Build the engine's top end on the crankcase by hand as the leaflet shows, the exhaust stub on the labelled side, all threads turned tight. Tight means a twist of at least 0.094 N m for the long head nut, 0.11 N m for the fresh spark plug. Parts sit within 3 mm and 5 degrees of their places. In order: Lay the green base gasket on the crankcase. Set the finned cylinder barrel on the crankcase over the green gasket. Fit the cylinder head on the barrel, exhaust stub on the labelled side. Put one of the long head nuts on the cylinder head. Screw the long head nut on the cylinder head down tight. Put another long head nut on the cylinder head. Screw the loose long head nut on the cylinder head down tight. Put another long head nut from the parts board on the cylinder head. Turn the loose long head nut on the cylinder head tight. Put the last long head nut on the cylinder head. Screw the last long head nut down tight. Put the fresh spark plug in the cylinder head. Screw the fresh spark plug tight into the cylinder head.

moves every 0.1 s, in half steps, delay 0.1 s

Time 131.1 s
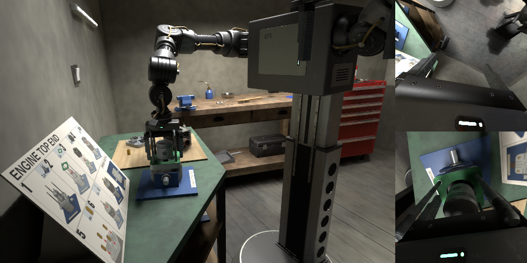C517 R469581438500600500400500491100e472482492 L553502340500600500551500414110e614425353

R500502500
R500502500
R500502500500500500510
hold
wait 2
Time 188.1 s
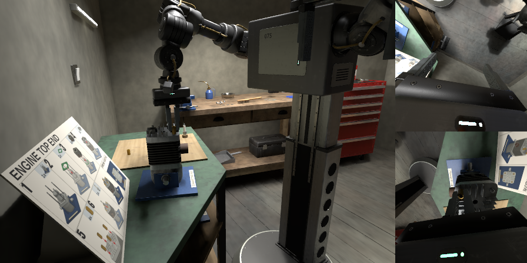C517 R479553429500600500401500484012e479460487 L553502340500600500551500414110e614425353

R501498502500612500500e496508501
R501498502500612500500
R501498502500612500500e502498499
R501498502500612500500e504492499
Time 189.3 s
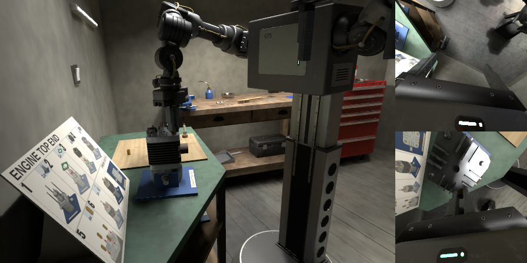C517 R479553429500600500569500572012e478463488 L553502340500600500551500414110e614425353

R501498502500612500500
R501498502500612500500e501500497
R501498502500612500500e502494499
R501498502500608500500e502494499
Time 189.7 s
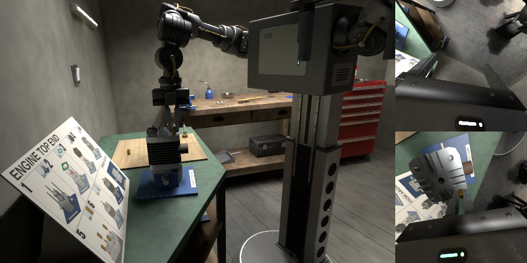C517 R479553429500600500600500496012e478464488 L553502340500600500551500414110e614425353

R501498502500592500500
R501498502500566500510
R501498502500536500509
hold
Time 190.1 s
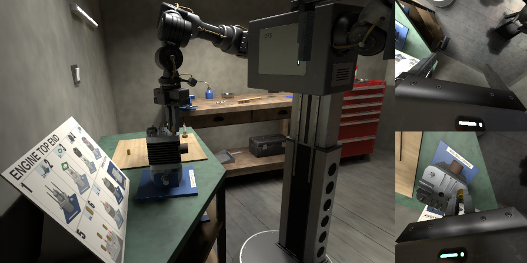C517 R479553429500600500576500435012e478465488 L553502340500600500551500414110e614425353

hold
R500500500500492500500
R500500500500452500500e507482497
R500500500500412500500
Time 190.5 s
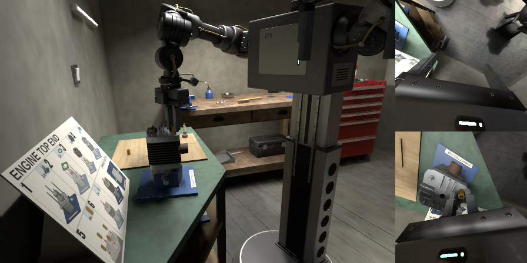C517 R479553430500600500574500433021e478465488 L553502340500600500551500414110e614425353

R500498500500392500500
R500498500500390500500
R501498502500390500500e513472495
R501500502500388500500
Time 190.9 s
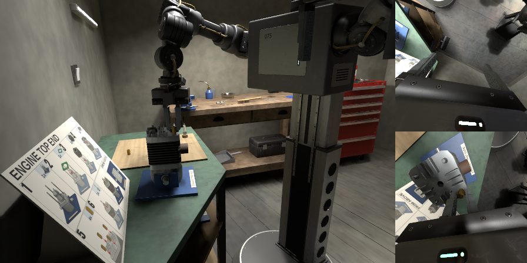C517 R479553429500600500600500499021e480460487 L553502340500600500551500414110e614425353

R500500500500390500500
R500500500500388500500e518474491
R498498501500388500500
R500498500500388500500e507488497
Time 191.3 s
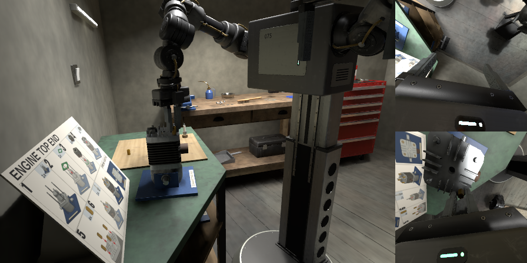C517 R479553429500600500567500574021e483454486 L553502340500600500551500414110e614425353

R500500500500388500500e498502501
R499500503500388500500e498502501
R498500501500388500500e500500500
R500500500500388500500e500500500
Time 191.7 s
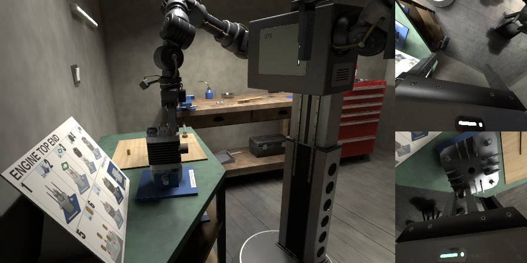C517 R479553430500600500490500599021e484453485 L553502340500600500551500414110e614425353

R502500499500390500500
R503500501500388500500e500498500
R501498502500390500500e493506505
R500500500499390498500
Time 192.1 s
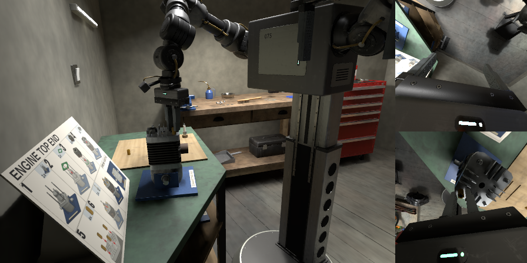C517 R479553430500600500419500559021e484452485 L553502340500600500551500414110e614425353

R498502501500390500500e500502500
R500500500500388500500
R500498500500390500500e501498502
R500498500500388500500e497502503
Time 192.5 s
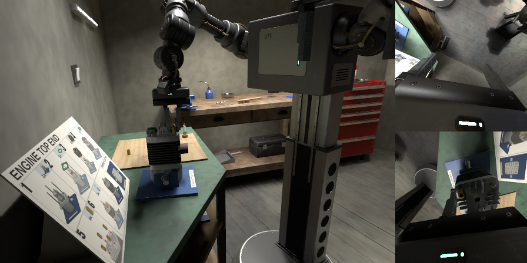C517 R479553430500600500402500480021e484452485 L553502340500600500551500414110e614425353

R501500502499388498500e497502503
R498500501500392500500e498502501
R500500500500412500500
R500500500500436500500
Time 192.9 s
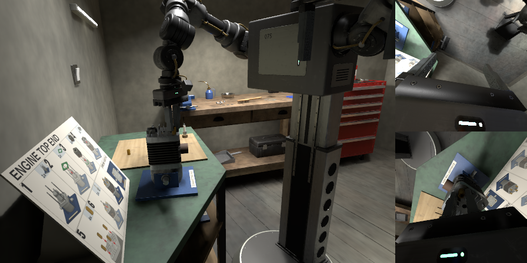C517 R479553430500600500449500414021e484453485 L553502340500600500551500414110e614425353

R501500502500464500500
hold
hold
R500500500500502500479
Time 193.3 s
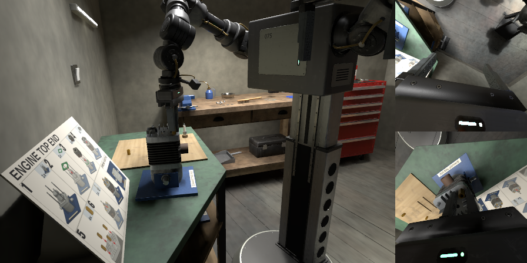C517 R479553430500600500477500403021e485451485 L553502340500600500551500414110e614425353

hold
hold
hold
hold
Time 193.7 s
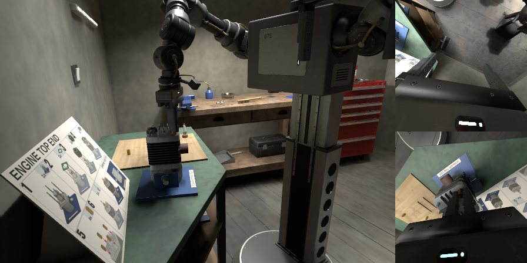C517 R479553429500600500477500403012e485451485 L553502340500600500551500414110e614425353

hold
R501500502500540500500
R501500502500582500500
R501500502500598500500
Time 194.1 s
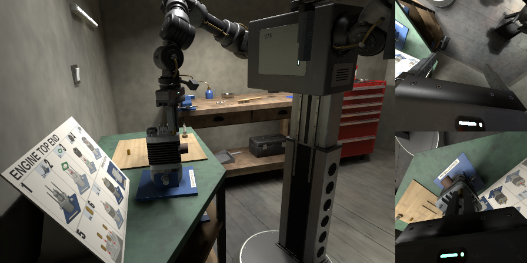C517 R479553429500600500457500410012e484452485 L553502340500600500551500414110e614425353

R501500502500598500500
R501500502500598500500
R500498500500600500500
R500498500500598500500
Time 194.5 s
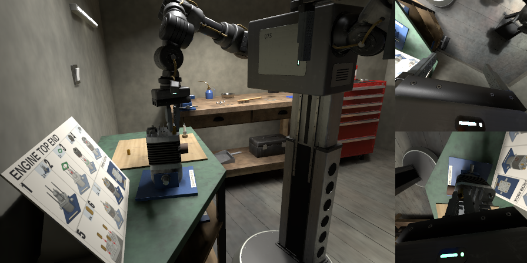C517 R479553429500600500407500462012e481457486 L553502340500600500551500414110e614425353

R500498500500598500500
R500498500498598501500
R500498500498600501500
R500498500500598500500e497504503
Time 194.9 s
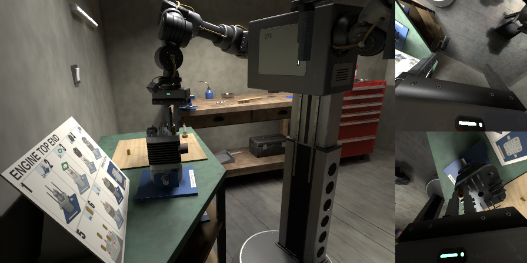C517 R479553429500600500406500535012e479462487 L553502340500600500551500414110e614425353

R500498500500598500500e502496499
R500498500500598500500e502496499
R500498500500598500500e500500500
R500498500500598500500e502496499
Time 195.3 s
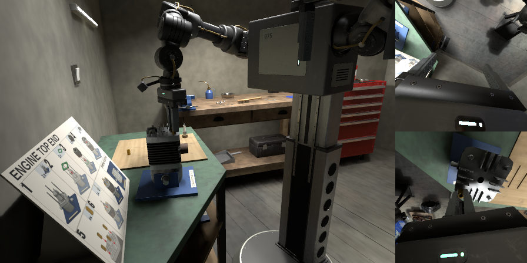C517 R479553429500600500454500589012e478464488 L553502340500600500551500414110e614425353

R498498501500598500500e502496499
R499498503500598500500e502494499
R499498503500600500500
R499498503500598500500e500498500
